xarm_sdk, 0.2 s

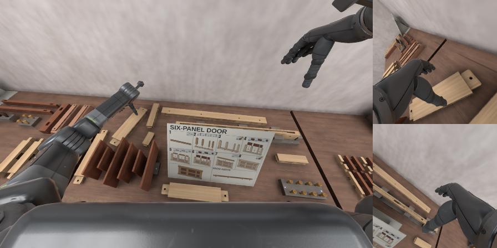R 399 -320 464, 0 0 -100, 100 0 0, 96, tips 15 -12 123, 21 106 124, 4 106 125, -13 107 122, -28 104 102. L 574 354 87, 0 0 -100, -41 -91 0, 91, tips 15 7 124, 21 -100 125, 4 -100 125, -12 -100 122, -28 -100 105. Base. Head 0 55. Camera 63 0 672, 57 0 -82, 0 -100 0
right.set_servo_cartesian([399.4, -320.3, 464.3, -179.8, 0.2, 90.0])
right.set_gripper_position(850)
right.move_thumb(15.0, -12.1, 123.1)
right.move_index(21.1, 105.7, 124.2)
right.move_middle(4.0, 106.4, 125.3)
right.move_ring(-12.5, 106.7, 121.6)
right.move_little(-28.2, 104.4, 102.2)
left.set_servo_cartesian([573.6, 354.4, 87.4, -179.7, 0.1, -24.3])
left.set_gripper_position(808)
left.move_thumb(15.4, 6.5, 124.3)
left.move_index(21.0, -99.5, 125.3)
left.move_middle(4.1, -99.9, 125.2)
left.move_ring(-12.4, -100.5, 121.5)
left.move_little(-28.2, -99.9, 104.7)
base.move(0.0, 0.0, 0.0)
head.move(-0.1, 54.9)

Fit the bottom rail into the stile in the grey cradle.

right.set_servo_cartesian([399.8, -320.5, 464.2, -179.8, 0.2, 90.0])
right.move_thumb(14.9, -12.0, 123.1)
right.move_index(21.1, 105.6, 124.3)
right.move_ring(-12.6, 106.7, 121.6)
left.set_servo_cartesian([547.3, 355.9, 102.9, -180.4, 0.4, -23.8])
left.move_index(21.0, -99.2, 125.8)
left.move_middle(4.1, -99.5, 125.3)
left.move_ring(-12.4, -100.5, 121.6)
left.move_little(-28.2, -100.2, 105.0)
base.move(0.0, -0.1, 0.0)
